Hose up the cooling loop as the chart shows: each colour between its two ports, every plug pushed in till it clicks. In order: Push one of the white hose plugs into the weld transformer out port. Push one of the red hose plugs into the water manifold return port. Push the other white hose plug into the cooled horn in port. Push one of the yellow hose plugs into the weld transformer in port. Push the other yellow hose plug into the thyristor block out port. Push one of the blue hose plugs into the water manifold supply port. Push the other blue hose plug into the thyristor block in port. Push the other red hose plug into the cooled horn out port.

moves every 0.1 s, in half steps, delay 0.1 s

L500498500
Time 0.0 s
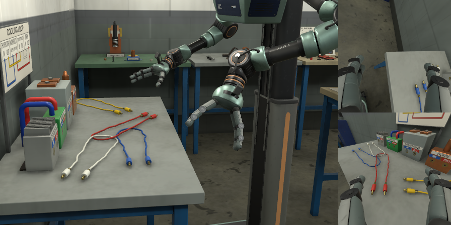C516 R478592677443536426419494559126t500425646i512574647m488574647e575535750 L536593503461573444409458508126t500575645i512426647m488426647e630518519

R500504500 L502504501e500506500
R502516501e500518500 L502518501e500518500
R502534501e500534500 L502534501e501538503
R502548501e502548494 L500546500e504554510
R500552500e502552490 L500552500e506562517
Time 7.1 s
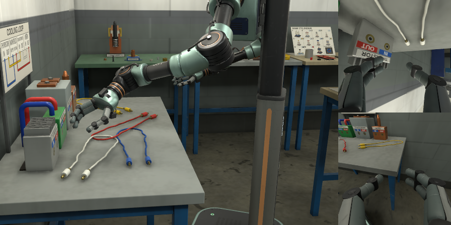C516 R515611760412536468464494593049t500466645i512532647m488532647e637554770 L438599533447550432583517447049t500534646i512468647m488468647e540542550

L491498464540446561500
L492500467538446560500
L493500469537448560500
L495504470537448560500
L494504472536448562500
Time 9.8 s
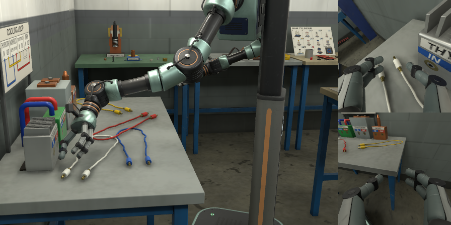C516 R515611760412536468464494593049t500466645i512532647m488532647e637554770 L433613513478557421420536548049t500534646i512468647m488468647e521557570

hold
L503500499t500496500i500505500m500505500
L501512498499500502500t500488500i500513500m500513500
L498526495t500488500
L497536492t500496499i500503499m500503499
L495538491500498500500t500485495i500512496m500512496
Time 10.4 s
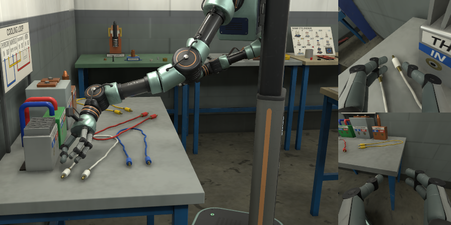C516 R515611760412536468464494593049t500466645i512532647m488532647e637554770 L432617512478557421420536548029t500524646i512478647m488478647e520557572

L498536495t500496499i500503499m500503499
L500528500t500487496i500511497m500511497
L504518501t500504503i500498502m500498502
L504510500t500497500i500503500m500503500
L507508498500500500500t500509504i500495502m500495502
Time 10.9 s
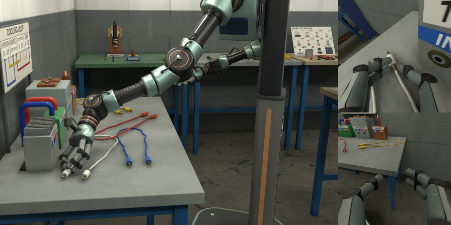C516 R515611761412536468464494593049t500466645i512532647m488532647e637554770 L431624512478556420420536548011t500513642i512485645m488485645e513558578

L505508498t500510504
Lt500511504
Lt500512504
Lt500504502i500495500m500510500
Lt500502502i500496500m500521491
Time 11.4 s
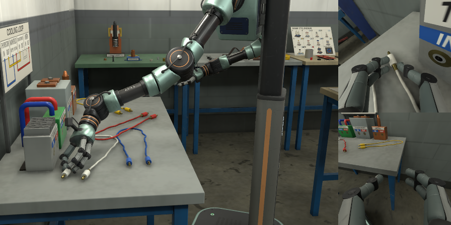C516 R516611761412536468464494593049t500466645i512532647m488532647e637554770 L432624512478556420419535547016t500514644i512481646m488481646e513558578

Lt500481494m500521491
Lm500519490
Lm500520488
Lm500520488
hold
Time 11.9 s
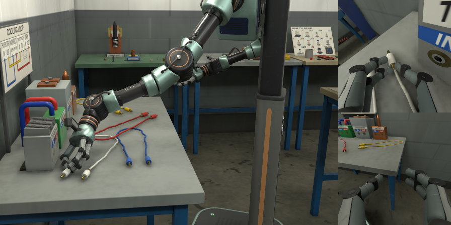C516 R515611761412536468464494593049t500466645i512532647m488532647e637554770 L431624512478556420420536548007t500508644i512477646m488491643e513558578

Lm500520489
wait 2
L504496500
L504480500
L504444500
L503414508500504500500
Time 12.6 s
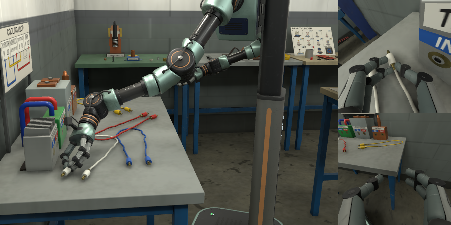C516 R515611760413536468464494593049t500466645i512532647m488532647e637554770 L432622512478557420420536548007t500508644i512477646m488491643e515558577

L503420540500512500500
L503444574500520500500
L500472608500530500500
L499490627500536500500
L501500634500538500500
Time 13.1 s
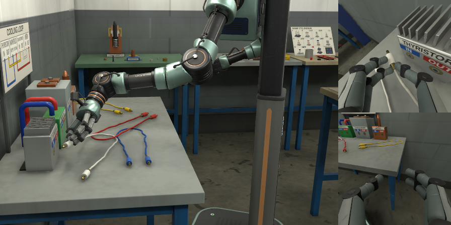C516 R515611760412536468464494593049t500466645i512532647m488532647e637554770 L431608529465557425429536561007t500508644i512477646m488491643e528557566

L501498634500538500500
L500500636500540500500
L499500633500540500500
L499500633501540498500
L500498631501538498500
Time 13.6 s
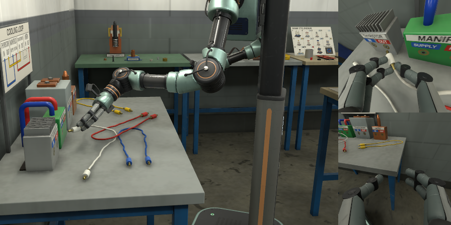C516 R515611760412536468464494593049t500466645i512532647m488532647e637554770 L430608564441557442454536581007t500508644i512477646m488491643e539566573

L499500633500538500500
L499500633500540500500
L499500633502540501500
L499498633502540501500
L498498630500540500500
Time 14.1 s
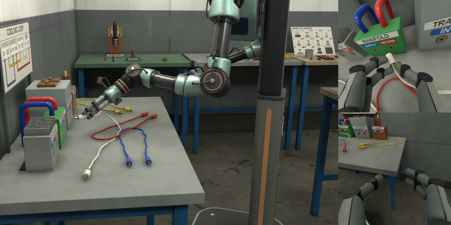C516 R515611761412536468464494593049t500466645i512532647m488532647e637554770 L429608596427557463482536591007t500508644i512477646m488492643e546576590

L497500632500540500500
L491506630500540500500
L486512621501538498500
L478522594501530498500
L470530565502522501500
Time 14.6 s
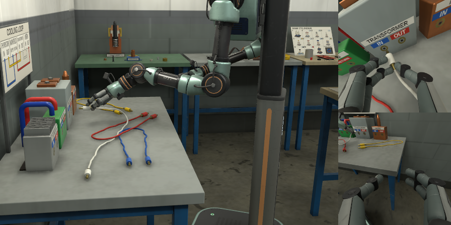C516 R515611761412536468464494593049t500466645i512532647m488532647e637554770 L426610633419558492517537591007t500508644i512477646m488492643e550581612

L473528530502512501500
L483516504
L493506495
hold
hold
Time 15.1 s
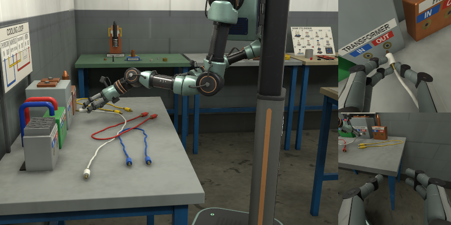C516 R515611761412536468464494593049t500466645i512532647m488532647e637554770 L421615640418558498523536590007t500508644i512477646m488491643e545581617

hold
hold
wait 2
L501500496
hold
hold
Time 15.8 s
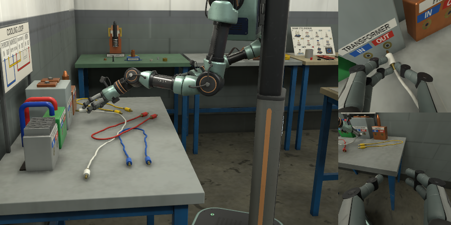C516 R515611761412536468464494593049t500466645i512532647m488532647e637554770 L421615639418558498523536590007t500508644i512477646m488491643e545581617

hold
L499496502501502498500
L497494503501504496500
L494494504501504496500
L493494502500504496500
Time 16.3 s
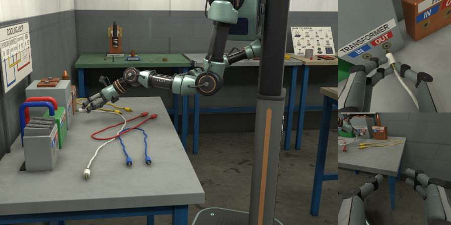C516 R515611761412536468464494593049t500466645i512532647m488532647e637554770 L420615640419559499525535590007t500508644i512477646m488491643e544580616

L491496501500504496500
L488496497
L486498497
L484498496
L484498496
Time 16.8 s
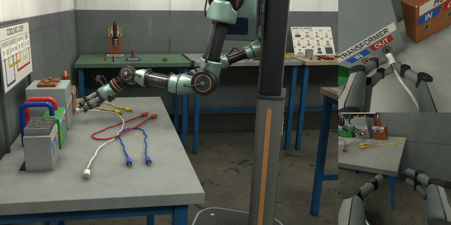C516 R515611761412536468464494593049t500466645i512532647m488532647e637554770 L417614640421561501528535589007t500508644i512477646m488491643e540580616

L484498496
L482496497
L478494496
L472494495
L470494495
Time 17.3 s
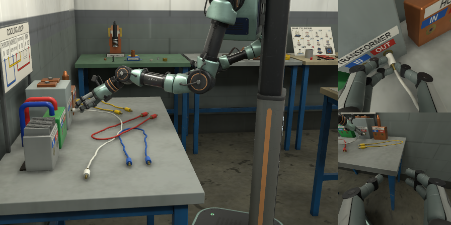C516 R516611761412536468464494593049t500466645i512532647m488532647e637554770 L413614640421561501528535590007t500509644i512477646m488492642e535579616

L468492494
L465492495
hold
hold
L486496499
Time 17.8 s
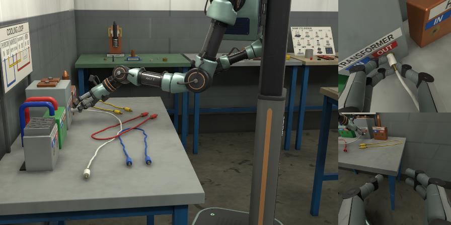C516 R516611761412536468464494593049t500466645i512532647m488532647e637554770 L411614639422562501528534590008t500511644i512477646m488494641e532578616

L497496501
L506498502
L510498502
L510500502
hold
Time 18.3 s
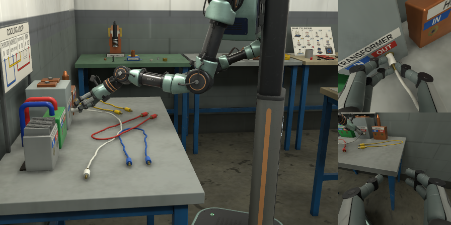C516 R515611761413536468464494593049t500466645i512532647m488532647e637554770 L412614639421561501528535589007t500509644i512477646m488493642e535579616

hold
L504498500t500518501i500499500m500481505
Lt500530500i500491500m500469504
L503500499t500534500i500490500m500464504
L501498498t500516500m500476501
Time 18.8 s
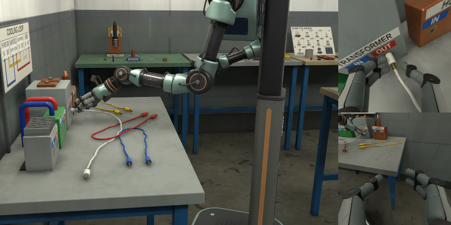C516 R515611761412536468464494593049t500466645i512532647m488532647e637554770 L413614640421561501528535589037t500528645i512473647m488475646e535579616

L509490499t500501500m500496500
L525476501t500495501m500506500
L548454504500506500500t500495500
L567442505500514500500
L575454502500532500500t500499500
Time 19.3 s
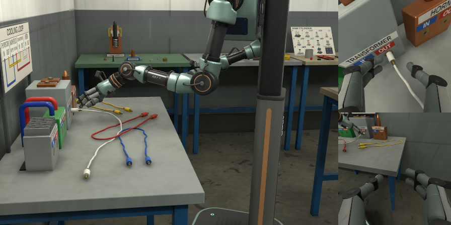C516 R515611761412536468464494593049t500466645i512532647m488532647e637554770 L419608641421561503530535589051t500534645i512467647m488466647e539580615

L575476500500550500500
L572494496502562501500
L568500497502566501500
L564502497502566501500
L564502497501566498500
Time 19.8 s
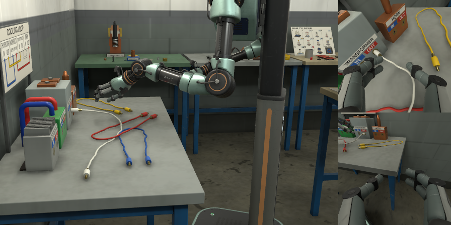C516 R515611760412536468464494593049t500466645i512532647m488532647e637554770 L438604642431561539567535565050t500534645i512467647m488467647e551576590

L564504497501564498500
L563504499500566500500
L567504499502572501500
L572502498503578499500
L578502499503584499500
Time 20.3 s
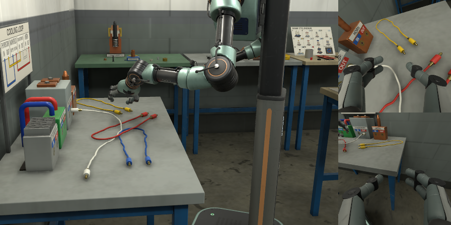C516 R515611761412536468464494593049t500466645i512532647m488532647e637554770 L456605643465561571592535516050t500534645i512467647m488467647e548563567

L581502502502588501500
L584506505502590501500
L581510506501588498500
L573524505501578498500
L557538503500562500500
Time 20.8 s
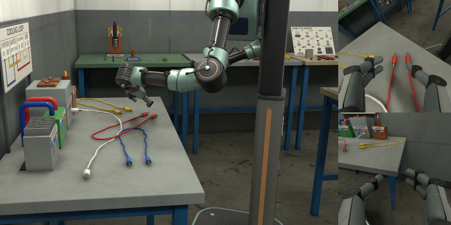C516 R515611760412536468464494593049t500466645i512532647m488532647e637554770 L478607644524560576578535448050t500534645i512467647m488467647e540565572

L538536502500538500500
L517524500498516499500
L505512498498506499500
hold
hold
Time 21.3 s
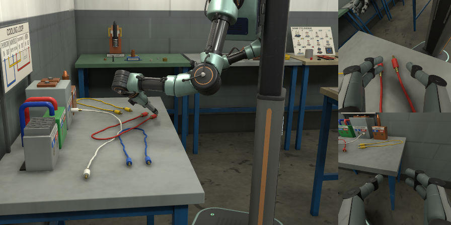C516 R515611761412536468464494593049t500466645i512532647m488532647e637554770 L485614644541560568563535431050t500534645i512467647m488467647e537571583

L501512503t500497500i500503500m500504500
L503526508500498500500t500488500i500512500m500512500
L504536512m500513500
L504540510t500495500i500504500m500504500
L502534507t500491498i500507499m500508498
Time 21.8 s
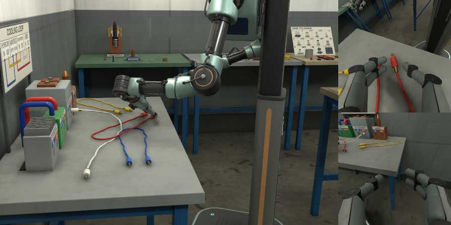C516 R515611761412536468464494593049t500466645i512532647m488532647e637554770 L485620646541560569564535431030t500524645i512477647m488477647e538573586

L501526503t500497500i500503500m500503500
L500516500t500492498i500506498m500507498
L499514497t500486495i500513496m500513496
Lt500483493i500516494m500517494
L495510502t500489496i500510497m500510497
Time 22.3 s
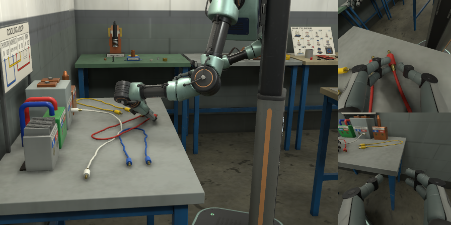C516 R516611760412536468464494593049t500466645i512532647m488532647e637554770 L486624646541560569564535431007t500511641i512486644m488487644e537574589

Lt500513505i500492503m500492503
Lt500517506i500490504m500489504
Lt500518506i500489504m500487504
Lt500505503i500494501m500513497
Lt500494502m500521491
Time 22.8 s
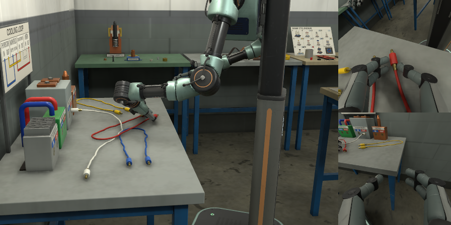C516 R516611761412536468464494593049t500466645i512532647m488532647e637554770 L485624647541560569564536432016t500513642i512480647m488480647e537574589

Lt500482495m500521491
Lm500520490
Lm500520489
Lt500487495
Lt500486495m500520489
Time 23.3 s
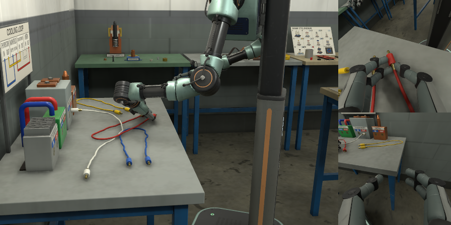C516 R516611761412536468464494593049t500466645i512532647m488532647e637554770 L485624647541560569563536432006t500507643i512478647m488490643e537574589

hold
Lt500485495
hold
hold
hold
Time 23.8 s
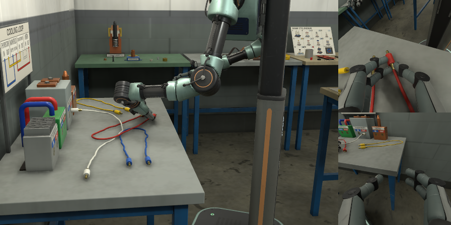C516 R516611761412536468464494593049t500466645i512532647m488532647e637554770 L485624647541560569563536431005t500505645i512478647m488488644e537574589

L501496498
L499478497
L497444497500498500500
L495418491500492500500t500486494m500521489
L486424475500476500500t500485494
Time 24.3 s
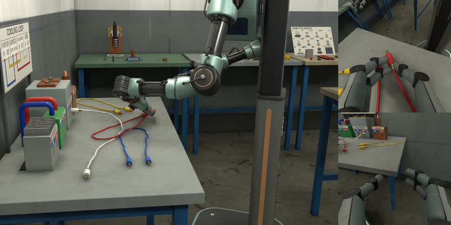C516 R515611761413536468464494593049t500466645i512532647m488532647e637554770 L484617646540560569564535432005t500505645i512478647m488488644e538573587

L473446459501460498500
L459472445503444499500t500485494
L452488438503434499500
L450498435502432501500
L450500437502432501500
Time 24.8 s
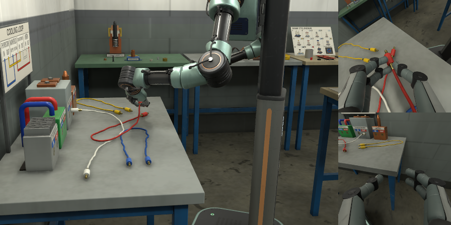C516 R515611760412536468464494593049t500466645i512532647m488532647e637554770 L474607634507560580587534466004t500503646i512478647m488487645e542558563

L450500437500430500500
L448500436500430500500
L448500436499428502500
L447500438499428502500
L456500448499442502500
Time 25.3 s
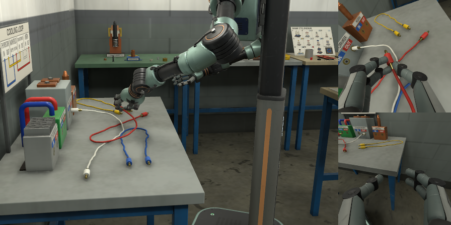C516 R515611760412536468464494593049t500466645i512532647m488532647e637554770 L460608618460561569591534523004t500503646i512478647m488487645e545536546

L466498461499456502500
L477498476501470503500
L484498481502476501500
L488500482500480500500
L487498484500482500500
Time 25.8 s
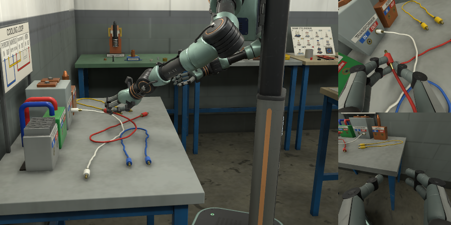C516 R515611760412536468464494593049t500466645i512532647m488532647e637554770 L452608609439560552578535552004t500503646i512478647m488487645e545531544

L487498484500480500500
L485500483500478500500
L481500477500474500500
L474500473500468500500
L463500464499456502500
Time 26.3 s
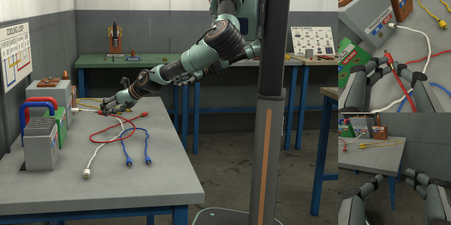C516 R515611760412536468464494593049t500466645i512532647m488532647e637554770 L447608604430560539567535566004t500503646i512478647m488487645e547533544

L442504447499436502500
L427512439499432502500
L426526447500442500500
L442530466500462500500
L465524486500482500500
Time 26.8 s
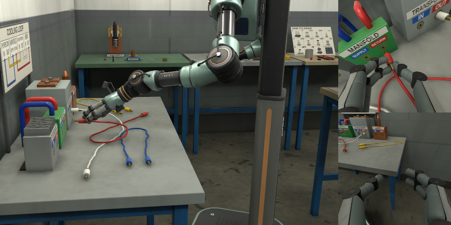C516 R515611760412536468464494593049t500466645i512532647m488532647e637554770 L431612590420560502528535590004t500503646i512478647m488487645e549554557

L485514494
hold
hold
L502498501
hold
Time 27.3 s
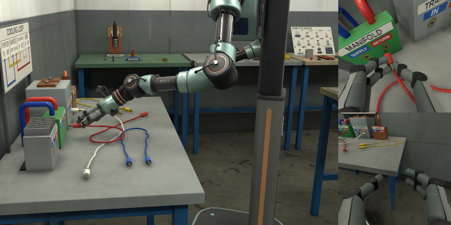C516 R515611760412536468464494593049t500466645i512532647m488532647e637554770 L427614589420560498524535591004t500503646i512478647m488487645e547561564

hold
hold
L498496499500502496500
L496494500501504492500
L494494500501506492500
L492496499
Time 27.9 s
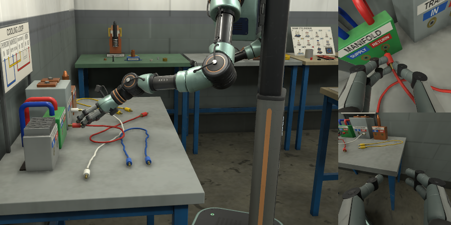C516 R515611760412536468464494593049t500466645i512532647m488532647e637554770 L427614589421562499526534590004t500503646i512478647m488487645e546560564

L488496497501502498500
L487498499
L486498499
L486498499
L482496497
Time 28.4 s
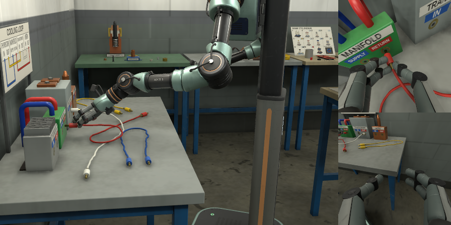C516 R515611760412536468464494593049t500466645i512532647m488532647e637554770 L423614589423564501528533590004t500503646i512478647m488487645e543560565

L478496496
L472494495
L471496497
L469494496
L469496496
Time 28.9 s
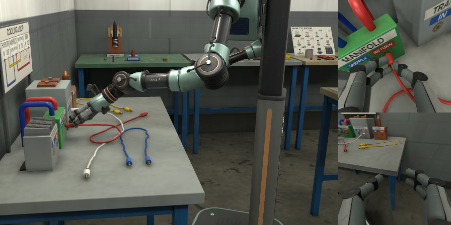C516 R516611761412536468464494593049t500466645i512532647m488532647e637554770 L420613588424565501528532590005t500505647i512478647m488488644e540561567

L473496498
L477496497
L487496499
L499498502
L505500504
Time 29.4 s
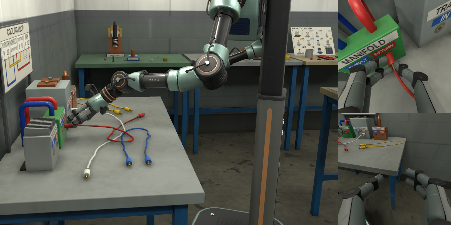C516 R516611761412536468464494593049t500466645i512532647m488532647e637554770 L419613588424565501528532590006t500506647i512478647m488489643e539562567

L511500504
hold
L508498501
hold
hold
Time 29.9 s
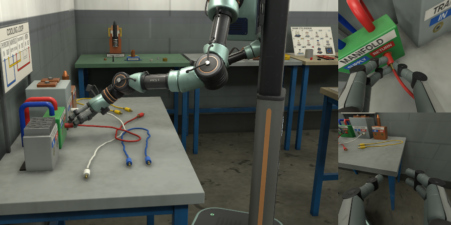C516 R515611760412536468464494593049t500466645i512532647m488532647e637554770 L420614589423564501528533590005t500504647i512478647m488487644e540561566

L506498500t500515498i500504500m500494503
L504498500t500530497i500496500m500484503
Lt500533496i500489500m500474503
L502496501t500523499i500489500m500478501
L508490501t500507501m500491500
L521478502m500500499
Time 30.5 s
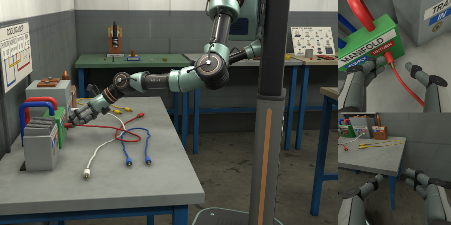C516 R516611760412536468464494593049t500466645i512532647m488532647e637554770 L421614589423564501528533590049t500535644i512470647m488467648e540561566

L540458503t500497501m500503499
L552444505
L545450507
L528466505m500501500
L512486503
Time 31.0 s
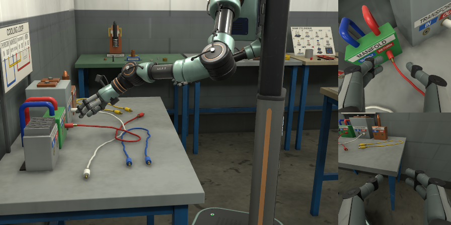C516 R515611760412536468464494593049t500466645i512532647m488532647e637554770 L429604590423564501528533590050t500534645i512468647m488467646e544550555

hold
hold
hold
hold
hold
L502496501
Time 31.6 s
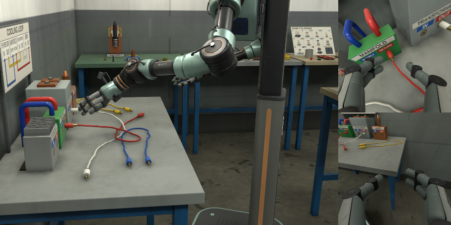C516 R515611760412536468464494593049t500466645i512532647m488532647e637554770 L431602590423564501528533590049t500534645i512468647m488467646e544547553

L501496503
hold
hold
hold
B501503505
B504511519
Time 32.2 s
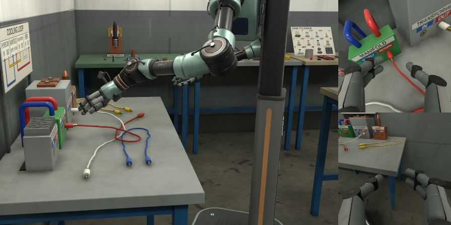C516 R515611760412536468464494593049t500466645i512532647m488532647e637554770 L431602590423564501528533590049t500534645i512468647m488467646e544547553

B507520537
L498504493 B508527548
B508526546
B506519534
hold
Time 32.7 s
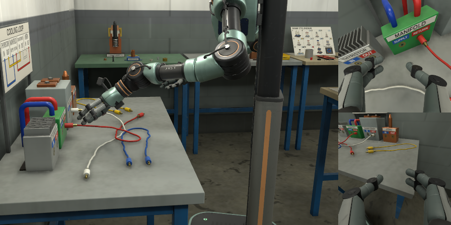C516 R497611739418537456451494587049t500466645i512532647m488532647e618554766 L436603559424564491516532593049t500534645i512468647m488467646e553547539

hold
hold
hold
hold
hold
